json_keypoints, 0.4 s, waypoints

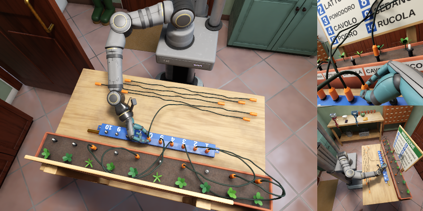R 576 -51 68, 11 89 -45, 99 -11 3, 3, tips 13 28 104, 13 50 106, 6 38 52. Base. Camera 780 77 892, -40 -12 -91, -20 98 -4
{"arm": {"points": [563.1, -157.0, 121.9, 565.0, -49.4, 67.4, 587.9, -52.0, 68.1], "thumb": [13.2, 28.2, 104.1], "index": [13.1, 49.8, 105.5], "middle": [5.5, 38.1, 52.2]}, "base": [0.0, 0.0, 0.000]}

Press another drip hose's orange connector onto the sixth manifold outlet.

{"arm": {"points": [556.2, -156.9, 104.6, 564.1, -50.0, 49.8, 583.9, -52.2, 52.1], "thumb": [15.5, 45.2, 98.1], "index": [16.3, 33.6, 99.5], "middle": [5.5, 38.1, 53.2]}, "base": [0.0, -0.1, 0.000]}
